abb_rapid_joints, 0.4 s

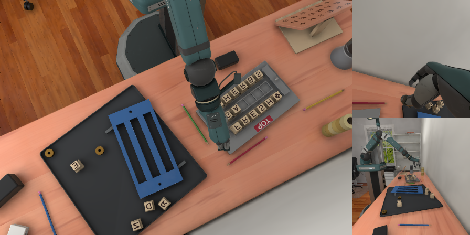R joints -85 39 94 -2 20, 93 688 977, -19 25 -95, 35 92 18, 19, tips 15 23 124, 15 71 126, 6 43 74. Torso joints 637. Base. Camera 284 768 1849, -10 -22 -97, -90 44 0
MoveAbsJ [-85.1,38.6,93.6,-1.6,20.1], vmax, fine, tool0;
g_MoveTo 19.4;
Set_thumb [14.9,22.6,124.4];
Set_index [15.3,70.8,125.6];
Set_middle [6.4,43.2,74.1];
Set_torso [636.8];
Set_base [0.0,0.0,0.0];

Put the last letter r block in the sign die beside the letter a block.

MoveAbsJ [-83.2,38.8,90.6,-0.2,24.6], vmax, fine, tool0;
Set_thumb [15.3,22.8,124.4];
Set_index [15.3,70.6,125.6];
Set_middle [6.4,43.3,74.3];
Set_base [0.1,0.0,0.0];
